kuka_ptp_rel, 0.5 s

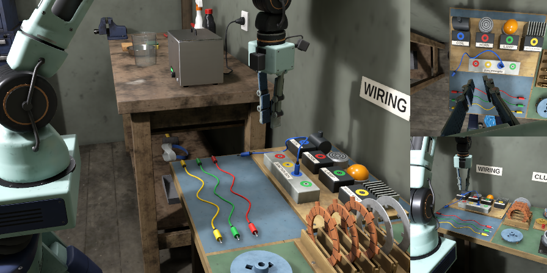R joints -18 30 -8 91 6 56 -12, 558 115 164, 5 2 -100, 34 -94 0, 27. Torso joints 341. Base. Camera 190 -764 516, 21 90 -39, 97 -23 -1

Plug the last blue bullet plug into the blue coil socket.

PTP_REL {A1 -3.83, A2 10.58, A3 -1.79, A4 -15.52, A5 3.31, A6 16.31, A7 19.33}
GRIP(31.7)
